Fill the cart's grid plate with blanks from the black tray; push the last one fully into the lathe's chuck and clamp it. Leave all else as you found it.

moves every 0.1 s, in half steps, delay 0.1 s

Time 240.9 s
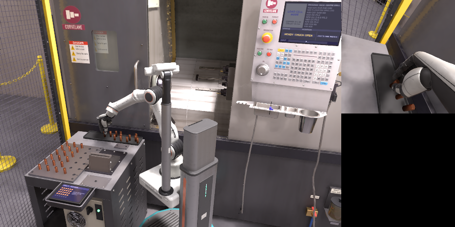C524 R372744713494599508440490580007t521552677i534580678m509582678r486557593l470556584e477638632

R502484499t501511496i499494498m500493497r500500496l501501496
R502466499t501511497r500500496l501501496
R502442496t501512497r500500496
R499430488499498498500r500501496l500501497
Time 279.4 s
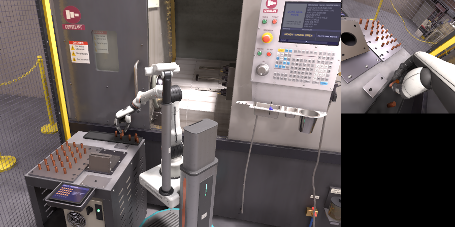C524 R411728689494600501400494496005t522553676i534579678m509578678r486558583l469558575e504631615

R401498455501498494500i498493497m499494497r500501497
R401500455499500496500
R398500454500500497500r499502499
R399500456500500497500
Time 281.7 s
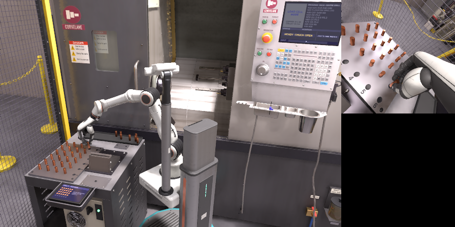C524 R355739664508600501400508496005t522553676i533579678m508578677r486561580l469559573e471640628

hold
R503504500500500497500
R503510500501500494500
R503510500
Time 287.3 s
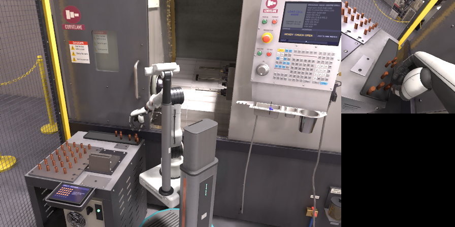C524 R437733707491599505408490539017t522547676i534586678m509586678r486557594l470555585e508631607

R501534494
R501538494502500499500
R499536496
R502528499t500502500i500497500m500498500
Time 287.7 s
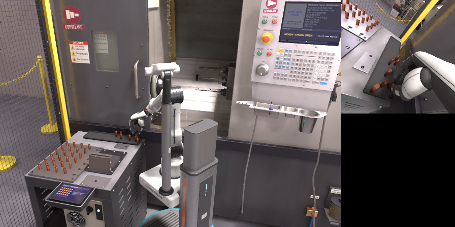C524 R436741706492600505408491539017t522547676i534586678m509586678r486557594l470555585e507631610

R502518499t500504500i500494500m500495500
hold
R500500500t500504500i500494499m500495500
Rt500503500i500494500m500495500
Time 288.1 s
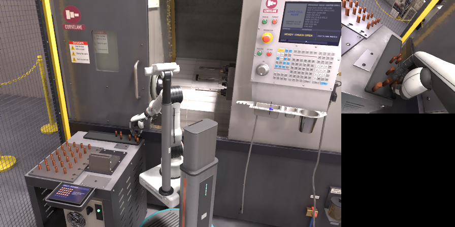C524 R436744706492600505408491539009t522551676i534581678m509582678r486557594l470555585e506631611

Rt499500500i500499500m501500500
Rt500506498i499498499m500498498r500500499l500500498
Rt501512496i498496497m500496497r500500496l501500496
R502498499t502514495i498494497m499494497
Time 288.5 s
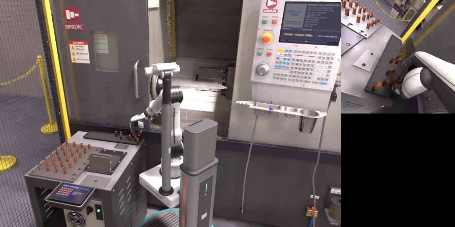C524 R436744706492600505408491539007t521552676i534579678m509580678r486557593l470556584e506631612

R502484499r500500496l501501496
R500464500i498492498m500493497r500500496l501501496
R496442498r500500496
R491430492r500501496l500501497
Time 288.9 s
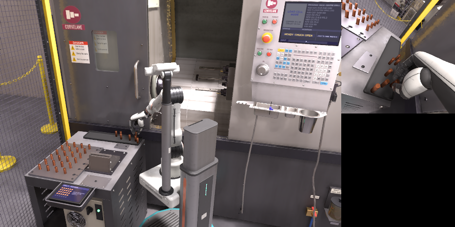C524 R436739706492600505408490539005t522553676i534579678m509580677r486557587l470556578e507631610

R474436479499500498500r499501496l500501497
R455454464498498497500
R436476448i499493497r499501497l500501497
R423492438499498498500
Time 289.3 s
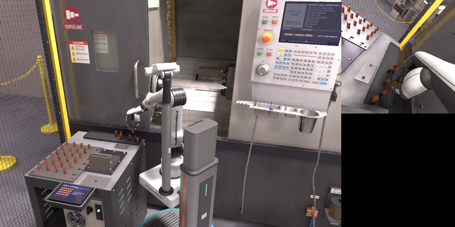C524 R429727700493600505408492538005t522553676i533578678m509579677r486557583l470558575e510632603

R420498433498498497500
R417500432r500502498l500501498
R418500434499498498500
R417500432
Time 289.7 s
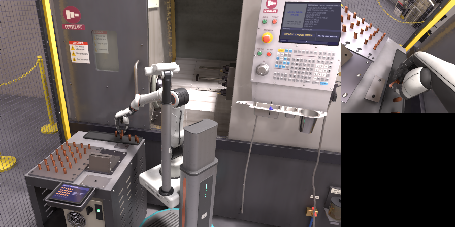C524 R411727685496600504407495537005t522553676i534578678m509580677r486559580l469559573e513632604

R416498431499498498500r499502499
R418498431
R417498432498498501500
R418500431497498500500
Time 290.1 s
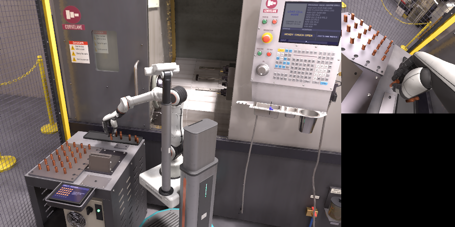C524 R393727670499600503407498536005t522553676i534578678m509580677r485561579l469559572e511631609

R421500432497498500500
R420500427497496500500
R424498422
R432500419497498500500
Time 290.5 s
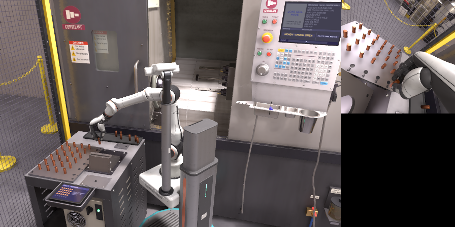C524 R375727654501600502406500535005t522553676i534578678m509580677r485561579l469559572e501631614

R440500413499498498500
R446500408499498498500
R453498405497498500500
R462500403496498498500
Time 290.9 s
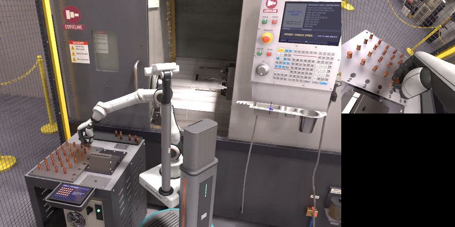C524 R362728635503600501406503534005t522553676i534578678m509580677r485561579l469559572e492632614

R473500400
R477500397497498500500
R482500393496496498500
R485500396
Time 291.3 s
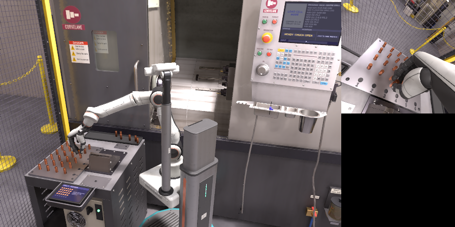C524 R355728612505600500406505533005t522553676i534578678m509580677r485561579l469559572e485634611

R488502401498498497500
R490510407
R493528430
R494544459497498500500
